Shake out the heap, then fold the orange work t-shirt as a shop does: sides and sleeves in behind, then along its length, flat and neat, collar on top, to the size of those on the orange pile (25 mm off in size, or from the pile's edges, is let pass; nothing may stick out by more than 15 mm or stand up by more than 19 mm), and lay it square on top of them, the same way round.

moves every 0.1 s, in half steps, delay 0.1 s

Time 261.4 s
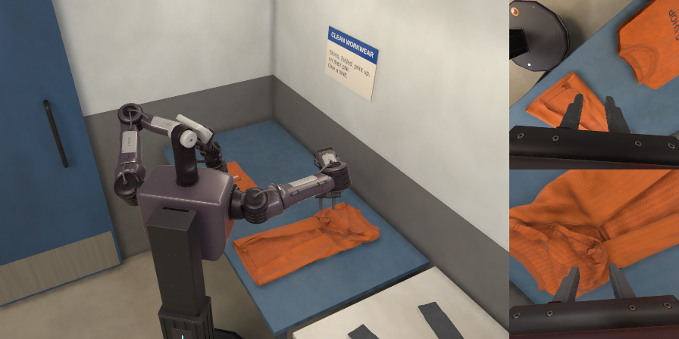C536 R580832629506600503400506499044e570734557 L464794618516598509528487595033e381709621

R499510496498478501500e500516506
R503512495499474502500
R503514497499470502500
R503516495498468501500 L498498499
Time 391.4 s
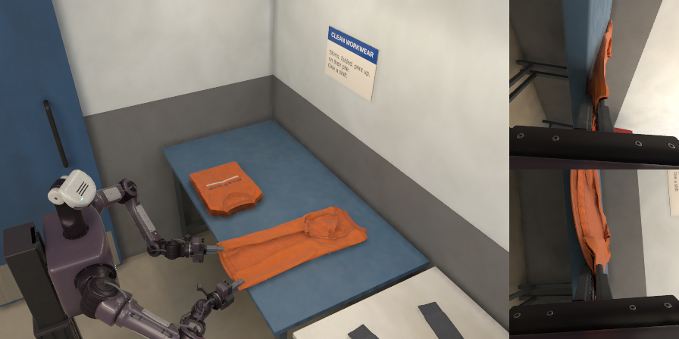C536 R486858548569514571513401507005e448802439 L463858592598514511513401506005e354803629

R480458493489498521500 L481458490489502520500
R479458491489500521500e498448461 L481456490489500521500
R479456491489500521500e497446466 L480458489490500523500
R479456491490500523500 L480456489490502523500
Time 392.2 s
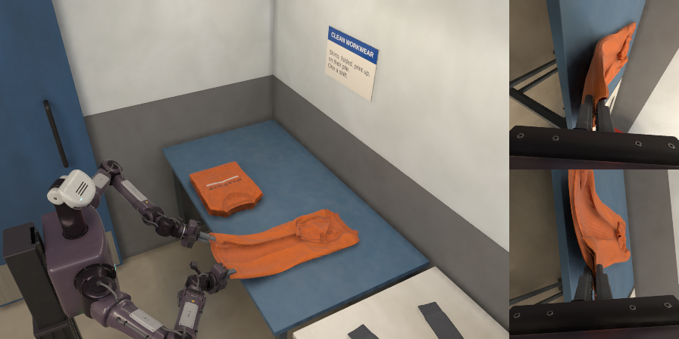C536 R478840545560543568542411520005e445782423 L456840588590543506541411520005e339784638

R481460490488500524500 L481458492490500523500e515460500
R483460490488500524500 L482460494490500523500
R485458489488500524500 L482460494490500523500
R485458491487500522500 L483458492488500526500
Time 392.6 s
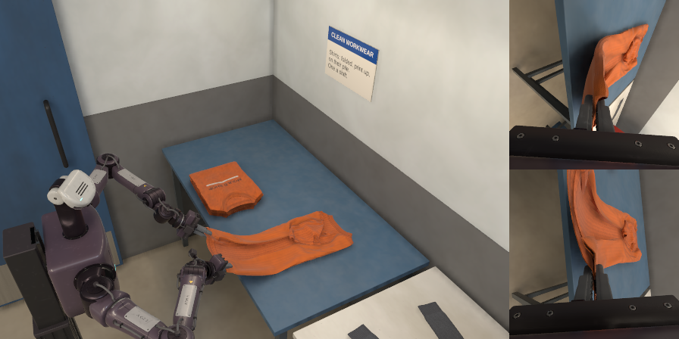C536 R474830543549560563557423528005e446775423 L451829586581559501556422528005e340776638

R485458491487502522500 L483458492488500526500
R483458492488502524500 L484458494490500523500
R484456494488500524500 L484456494490500523500
R491454496489500521500e508464525 L491454496490500523500
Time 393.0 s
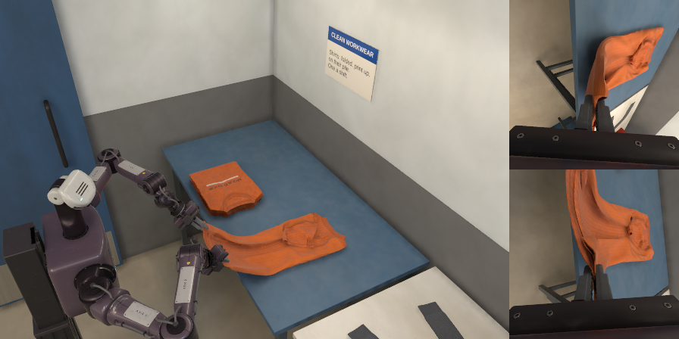C536 R471820541538573557570437534005e448768427 L448820585569572495569436534005e344769638

R499452498490500519500e507464527 L498454499491500521500
R502454501490500519500 L502456499492500519500
R502460501492500517500 L502460499494500516500
R500470500495500512500 L502470499495500512500
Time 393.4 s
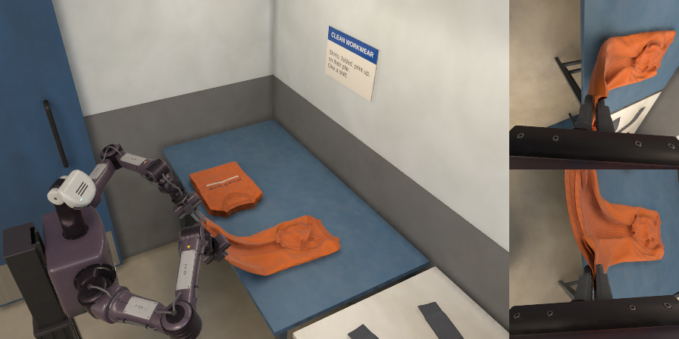C536 R470810541526582551578451538005e450761432 L447810584557582489578451538005e350763636

R498480501496500507500 L500478500496500507500
R498488501 L498488499497500505500
hold
hold
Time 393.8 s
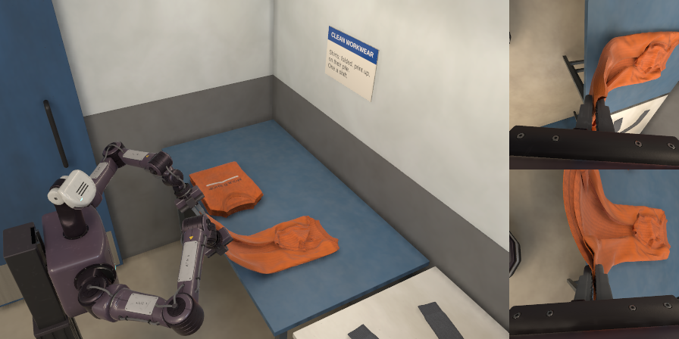C536 R471805541521585548581458540005e450758435 L448805585551585487581457540005e353760635

hold
R498498499501500502500
hold
hold
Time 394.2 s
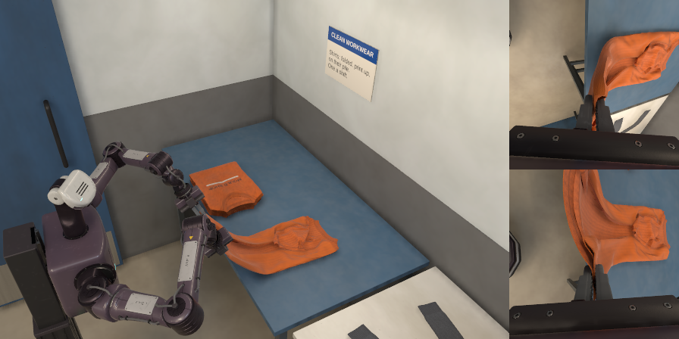C536 R471805541521585548581458540005e450758435 L448805585551585487581457540005e353760635

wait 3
B501500500
B506500500
B513500500
R502502499 B519500500
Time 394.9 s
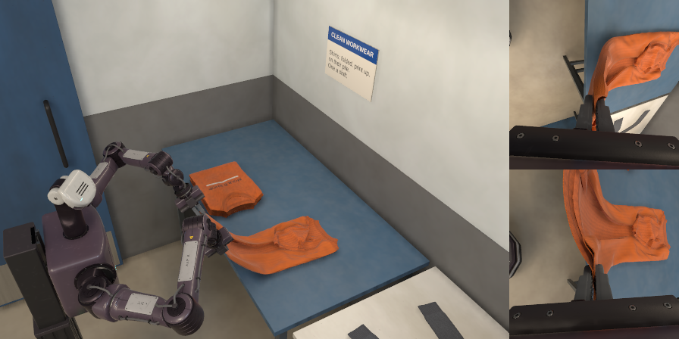C536 R471805541521585548581458540005e451758436 L448805585551585487581457540005e354760635

B525500500
B531500500
B536500500
B540501500
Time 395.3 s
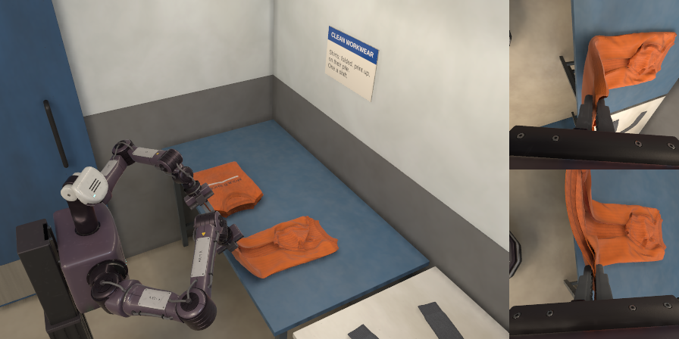C536 R481806546520585548582458540005e461758440 L459805590551585487581457540005e364760640

B543501500
B546500500
B548500500
B549500500
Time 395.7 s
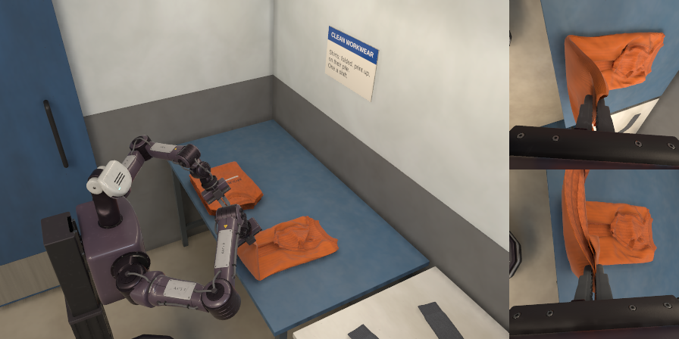C536 R498805555520585548582458540005e478758449 L476805598551585487581457540005e381760648

B550500500
B550500500
B548501500
B546501500
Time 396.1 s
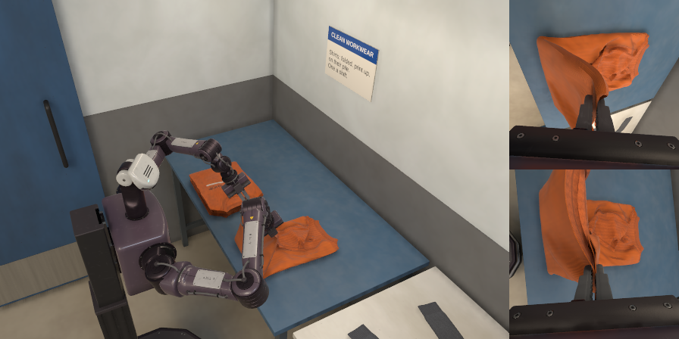C536 R519805564520585548582458540005e498758458 L496805608551585487581457540005e401760658

B543500500
B539500500
B535500500
B530500500
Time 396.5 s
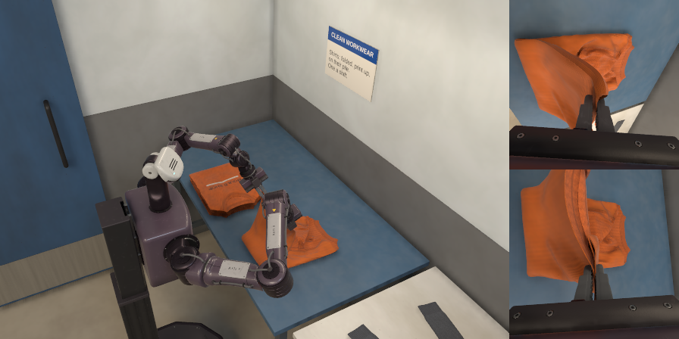C536 R534806572520585548582458540005e515758467 L511806616551585487581458540005e418760666

B524500500
B519500500
B512500500
B506500500
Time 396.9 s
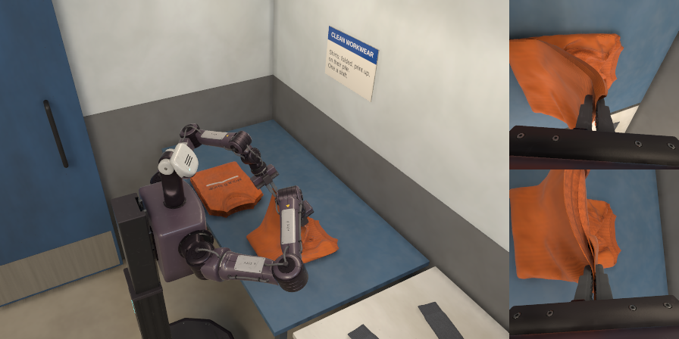C536 R546806578520585548582458540005e525758471 L523806621551585487581458540005e428760671

hold
hold
hold
hold
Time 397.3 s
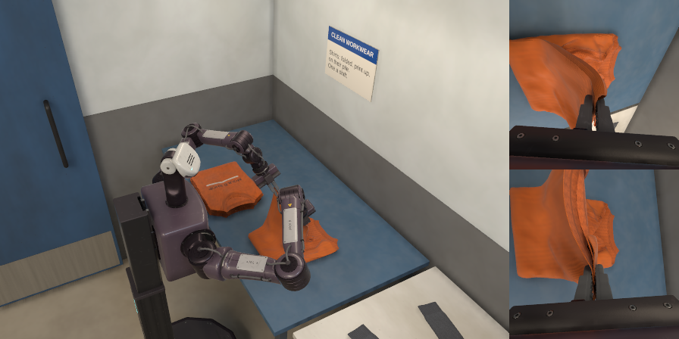C536 R547805578521585548582458540005e527758472 L524805622551585487581457540005e430760672

R500500500 L500500500
hold
hold
hold
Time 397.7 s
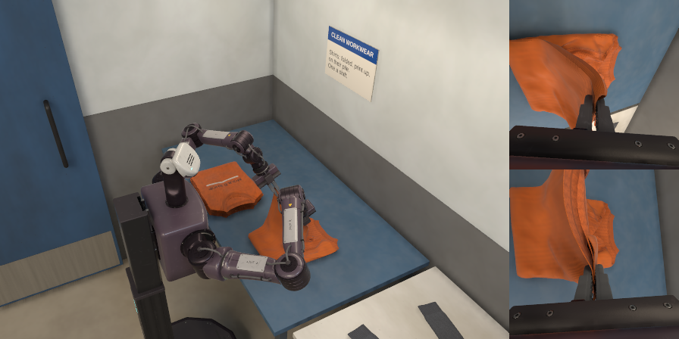C536 R548806578520585548582458540005e527758472 L525805622551585487581458540005e430760672

hold
hold
R502502501499500502500 L502502501499500502500
R509508504497500505500 L509508504497500505500e509490496
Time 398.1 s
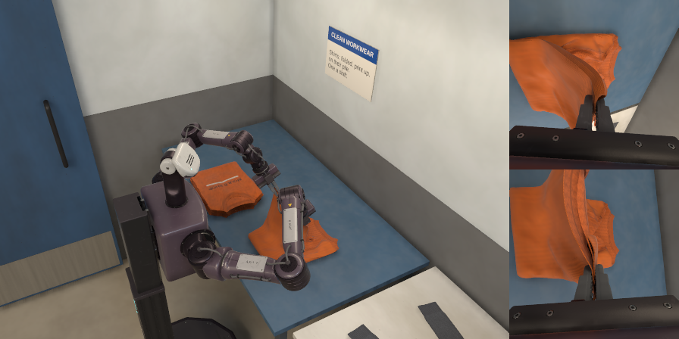C536 R548805578520585548582458540005e527758472 L525805622551585487581458540005e430760672

R516514506498500507500 L517514508498500507500e516486492
R519518510496498509500 L521516511496498509500e523494492
R524522512494498510500 L524522512495498512500e530500490
R529524515493500512500 L528524513495498512500e532502489
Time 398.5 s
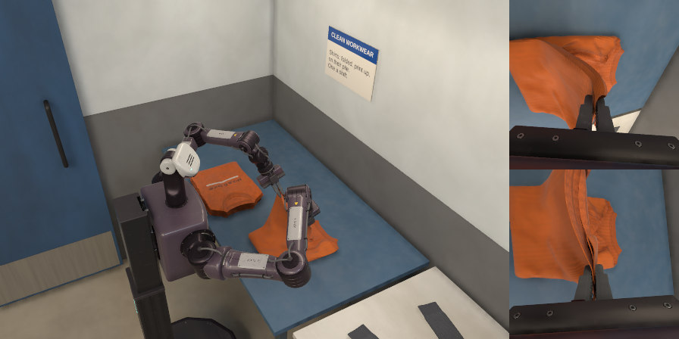C536 R552809580515588546584464542005e528758476 L529809624545588484584464542005e433758671

R529524515493500512500e511496541 L529526515493498512500
R528524513495498512500e506486540 L529524515493498512500
R526526514495498512500e507490542 L526526512495500512500
R523530510495500512500 L523530510495500512500
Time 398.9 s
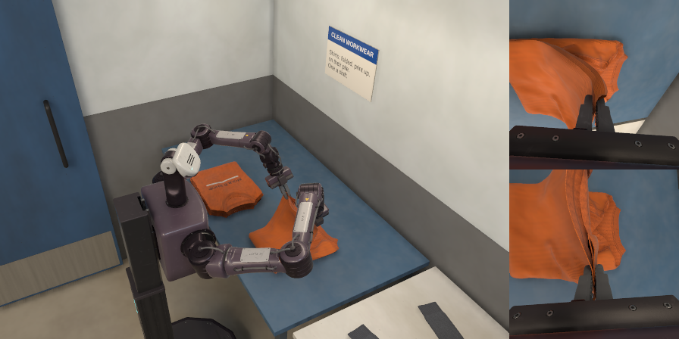C536 R559815584506591542586474544005e530757484 L536815628537591480586474544005e440759668

R521532511494500510500 L524534512495500512500
R521534511494500510500 L521536511494500510500
R521536511494500510500 L521534511494498510500
R519536510494500510500 L520534511494498510500
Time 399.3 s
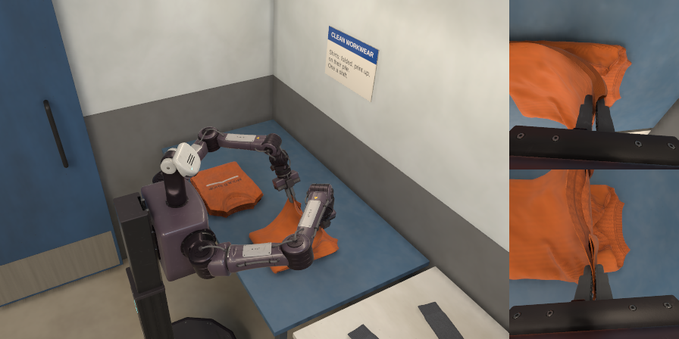C536 R564823587498593537588484545005e532758493 L542823630529593476588484545005e448760664

R521534509494500510500 L519534510496500509500
R521534511496500509500 L521534509496500509500e545498466
R519536510494500510500 L519536510494500510500e548496461
R519536510494502510500 L519534510494500510500e544502462
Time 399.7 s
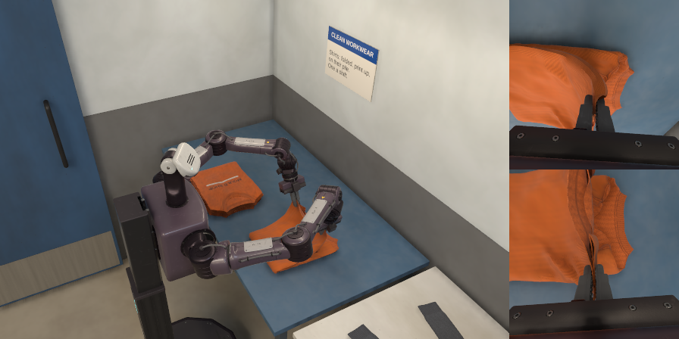C536 R569831589491594534589493546005e533761503 L547831633522594473589493546005e456762659

R515538509494502510500 L515538509494500510500e549514456
R512542505495500512500e488514573 L513540509497500511500
R512540505495500512500e482514583 L512542507497500511500
R512538505494500510500 L512540505494500510500
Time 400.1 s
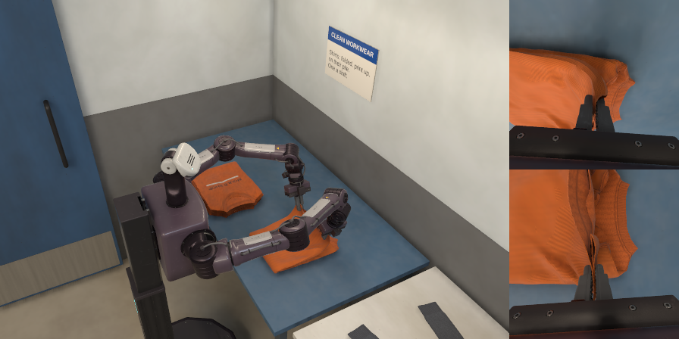C536 R574841591482594530589502545005e531763517 L551840635514594469589502545005e465764651

R510536506496500507500 L509536504494500510500e551520435
R508530506497500505500 L507530504496500507500e544522433
R502520501497500505500 L503520503499500504500e534528441
R499512498 L499514498499498504500
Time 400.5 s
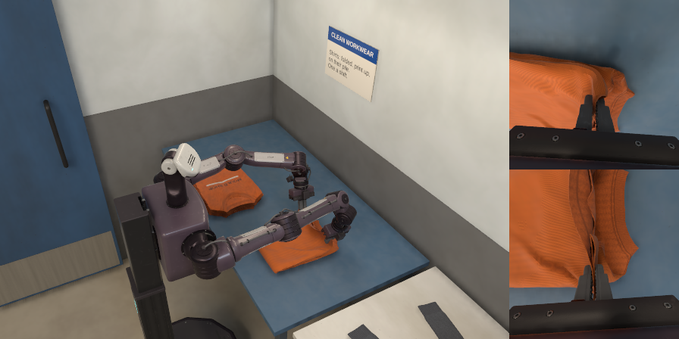C536 R577848593477594527589509546005e525770534 L554848637508593465589509545005e475768639

L495506497
L493500496500500500500
hold
hold
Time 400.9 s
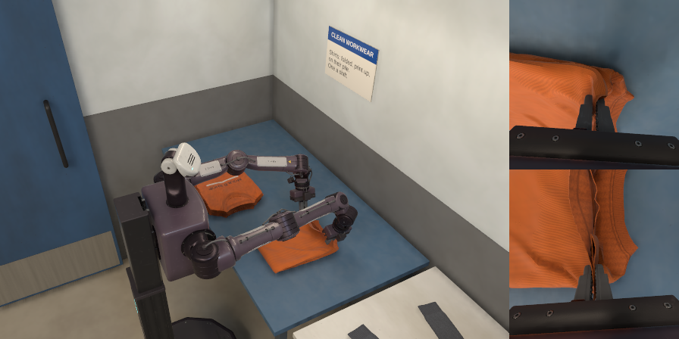C536 R578849593476594526589510545005e524772537 L555849637507593465588511545005e478771633

R493500498499500502500
hold
R493498496500500500500
L488498495
